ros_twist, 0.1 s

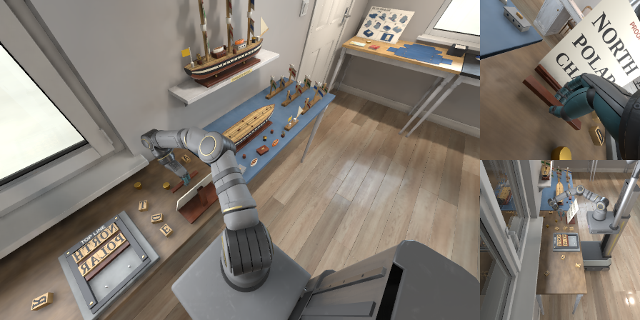R 465 -71 41, 0 0 -100, -100 -3 0, 11, tips 12 28 104, 17 51 105, 3 52 104. Base. Head -48 50. Camera -8 100 697, 43 -48 -76, -75 -67 0

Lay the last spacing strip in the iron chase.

twist: {linear: {x: -0.029, y: 0.112, z: 0.062}, angular: {x: 0.00, y: 0.00, z: 0.00}}
gripper: {position: 0.000}
thumb: {thumb_x: 0.000, thumb_y: 0.000, thumb_z: 0.000}
index: {index_x: 0.000, index_y: 0.000, index_z: 0.000}
middle: {middle_x: 0.000, middle_y: 0.000, middle_z: 0.000}
cmd_vel: {linear: {x: 0.000, y: 0.000}, angular: {z: 0.00}}
head: {pan: 0.00, tilt: 0.00}
